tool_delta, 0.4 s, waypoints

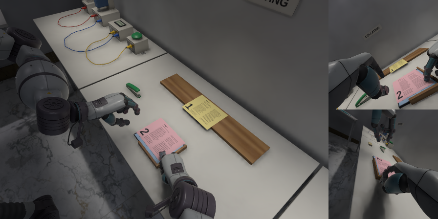R 19 666 278, -3 98 18, -14 -18 97, 0, tips 44 96 117, 40 137 149, 8 50 80. L -124 542 447, 41 86 30, -70 50 -51, 16, tips 21 -32 153, 23 -84 155, 9 -54 93. Base. Camera 1453, 0 75 66, 100 0 0

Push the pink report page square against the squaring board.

R500500499501500500500t500500500i500498500m500500501 L500500500500500500501t500501500i499500501m500500499 B500500500
